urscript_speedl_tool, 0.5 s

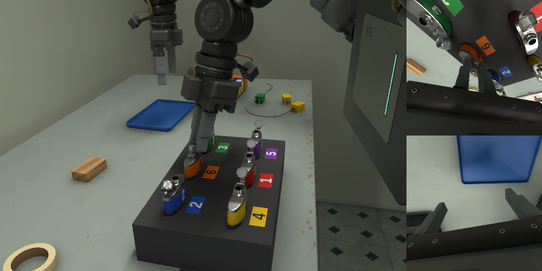R -104 242 926, 0 100 0, 13 0 99, 110. L -18 271 560, -24 97 -10, 40 0 -92, 16. Camera 396, -2 42 91, 100 4 0

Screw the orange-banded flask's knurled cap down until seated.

speedl(in_tool([0.000, 0.000, 0.000, 0.00, 0.00, 0.00]), a=5) # right
rq_move(0) # right
speedl(in_tool([-0.007, -0.014, 0.002, -0.45, 0.00, -1.70]), a=5) # left
rq_move(206) # left
